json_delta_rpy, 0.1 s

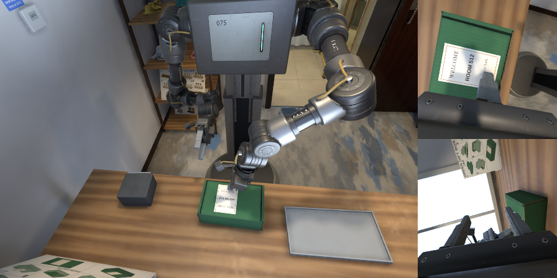R 416 -135 173, 99 -2 -14, -14 1 -99, 70. L 508 -7 90, 0 -34 -94, -100 1 0, 0. Base. Camera 949 57 817, -67 -18 -72, -16 98 -10

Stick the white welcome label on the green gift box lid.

{"left": {"position": {"x": -3.2, "y": 13.4, "z": 10.0}, "grip": 0.36}}
